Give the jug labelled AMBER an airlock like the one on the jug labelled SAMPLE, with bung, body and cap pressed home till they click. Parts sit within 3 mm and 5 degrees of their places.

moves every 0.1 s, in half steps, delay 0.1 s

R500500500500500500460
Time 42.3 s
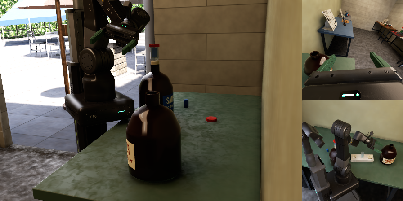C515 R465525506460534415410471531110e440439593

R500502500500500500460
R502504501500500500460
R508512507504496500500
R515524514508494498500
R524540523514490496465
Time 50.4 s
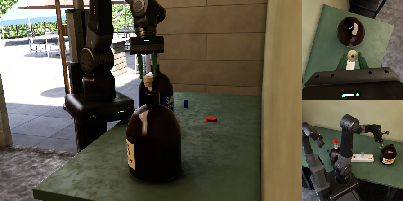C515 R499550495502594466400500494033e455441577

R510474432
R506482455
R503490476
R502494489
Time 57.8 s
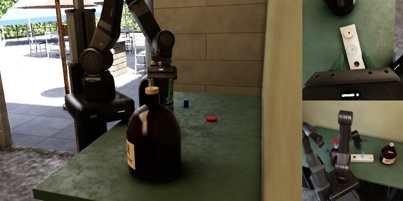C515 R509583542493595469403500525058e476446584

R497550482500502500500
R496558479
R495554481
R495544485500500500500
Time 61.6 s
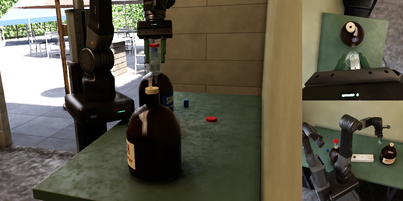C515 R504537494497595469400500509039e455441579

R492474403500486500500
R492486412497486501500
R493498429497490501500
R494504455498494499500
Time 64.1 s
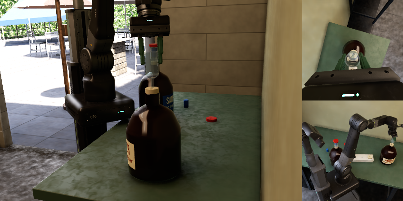C515 R502536467502595468400500495039e462446563

R501524503
R501516503
R501512503
R501514503
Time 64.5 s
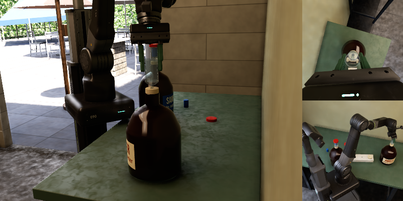C515 R502540467501595468400500495039e463447561

R501516503
R501516503
R501518503
R501522503
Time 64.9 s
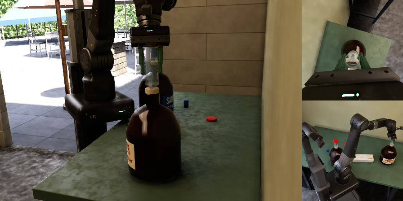C515 R502542467502594467400500495039e464447561

hold
R501522503
R501524503
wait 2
R502506501
R501510503502500501516
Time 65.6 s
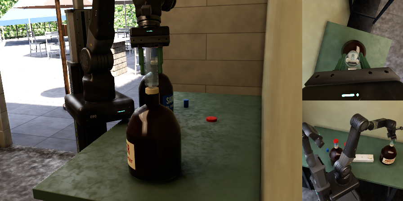C515 R502542467502595468400500495039e464447561

hold
hold
hold
hold
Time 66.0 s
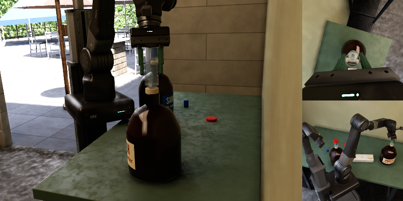C515 R502543468501595468400500495055e464447560

hold
hold
R498496503
R498490511
R497476524
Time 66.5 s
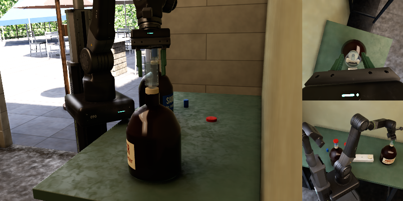C515 R502543468501595468400500495055e464447560

R497462540501498498490
R500456560
R506458577500496500500
R516470595500494500500
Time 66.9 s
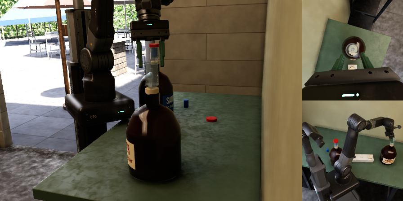C515 R502536478502595468400501494045e458443572

R522484605502492501500
R527498608502490501500
R531506609500488500500
R536514609500488500500
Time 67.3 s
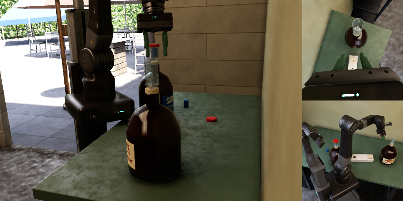C515 R507533499504595468401500488045e451440584

R536518609501488498500
R535522606503488499500
R535524606503486499500
R538528606502486501500
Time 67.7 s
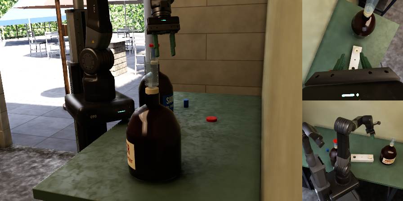C515 R515537522507595469402500479045e446439590

R536530605501486498500
R536532605501484498500
R534534604503484499500
R536536605503484499500
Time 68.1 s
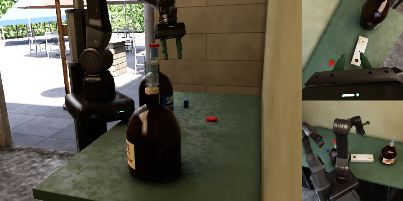C515 R522542542510595469405500470045e445439592

R534538604502484501500
R533540603500484500500
R531544602503484499500
R530544603503482499500
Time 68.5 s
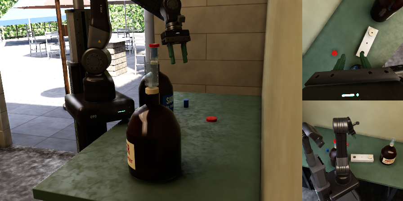C515 R530551566513595470409499458045e452440595

R528546602503482499500
R526550601503482499500
R523552599503482499500
R520554600501482498500
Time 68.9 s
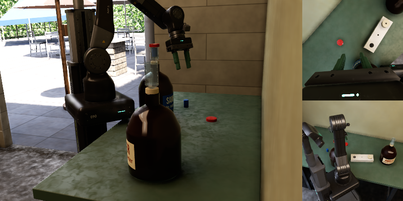C515 R536561588517595473416500446045e463442601

R518556599501482498500
R517560598502482501500
R513564596502482501500
R507568595503482499500
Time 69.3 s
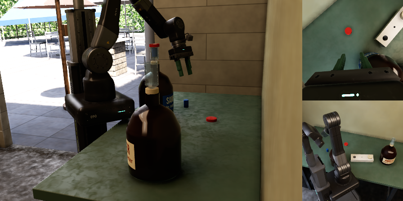C515 R540572606520595475422500437045e471445610

R502570592503480499500
R498570587503480499500
R497568580502482501500
R495558564502486501500
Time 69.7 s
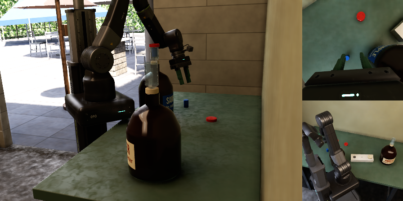C515 R541588628524595478433500426045e484455627

R495546548503490499500
R495528527501494498500
R497514512
R500504504502498501500
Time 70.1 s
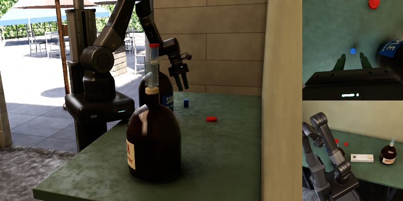C515 R540596637525595480437500422045e487459633

R500500500
hold
hold
hold
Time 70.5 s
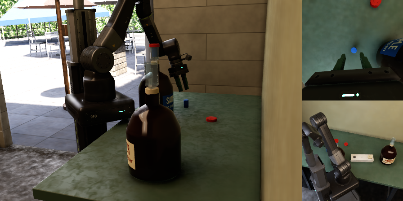C515 R540597637525595481438500421045e487459634

hold
R499500497
R499500495
R500500493
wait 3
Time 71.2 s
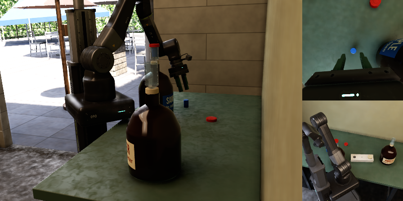C515 R540597637525595481438500421045e488459633

R501504498
R502510497
R505524491
R508538486
R512546484
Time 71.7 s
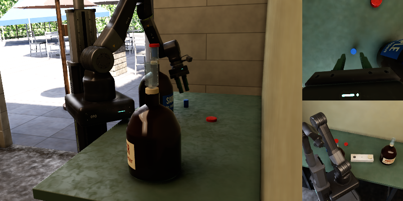C515 R541599636525595481438500421045e490461634

R513544487498500499500
R508530491
R503516495501500498500
hold
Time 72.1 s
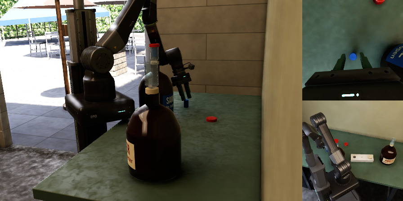C515 R543609634525595480438500422045e499468636

hold
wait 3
R499500497500500500460
R499500497500500500460
R499498497500500500460
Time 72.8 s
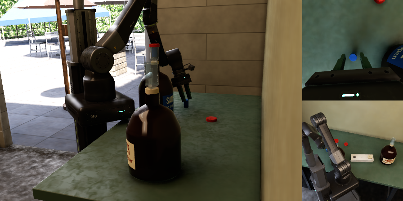C515 R543609634525595480438500422044e499468636

R498498499500500500466
hold
hold
R499498497
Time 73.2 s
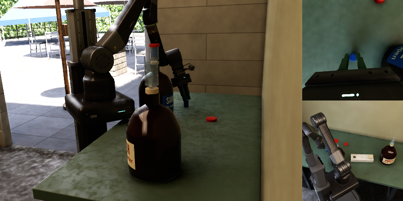C515 R543609634525595480438500422024e499468636

R499494497
R499478495
R498458492
R497438482500504500500
R497420466500506500500
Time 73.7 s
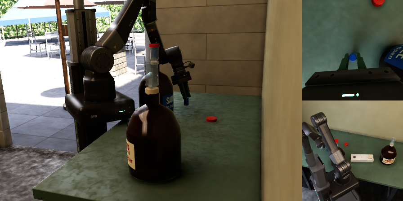C515 R543604633525595480438500421024e496464634

R496412447500508500500
R495412434500510500500
R492418426499512502500
R490422418497512501500
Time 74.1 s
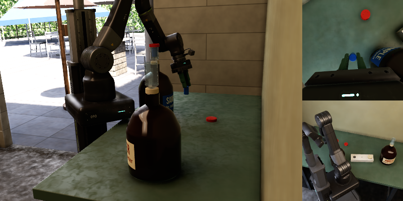C515 R542585621524595479433501426024e480450618

R488426414498512499500
R487430411498514499500
R485432408500514500500
R483434407499514502500
